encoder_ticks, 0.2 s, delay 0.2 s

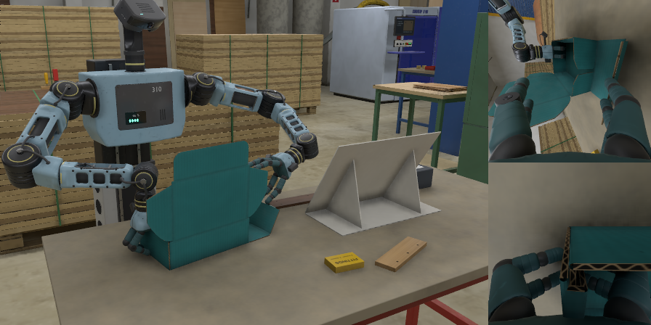R joints 51 43 -73 106 60 -87 -32, 419 -158 798, 1 -2 -100, -2 100 -2, 10, tips 19 -13 109, 19 13 109, -19 13 109, -19 -13 109. L joints 51 71 -71 92 149 -63 -98, 447 207 934, 2 -92 -39, 0 39 -92, 109, tips 19 59 133, 19 -66 131, -19 -66 131, -19 58 134. Torso joints 693. Base. Camera 1470 -635 1388, -76 58 -28, 61 80 0
2625,2543,1213,3254,2726,1058,1689,10,19,-13,109,19,13,109,-19,13,109,-19,-13,109,2629,2852,1245,3096,3740,1327,932,109,19,59,133,19,-66,131,-19,-66,131,-19,58,134,693,0,0,2048

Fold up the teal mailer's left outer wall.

2619,2530,1201,3234,2711,1061,1691,7,19,-13,109,19,9,108,-19,10,106,-19,-14,110,2600,2854,1261,3025,3777,1262,871,111,19,65,131,19,-66,131,-19,-66,131,-19,66,132,692,0,0,2048
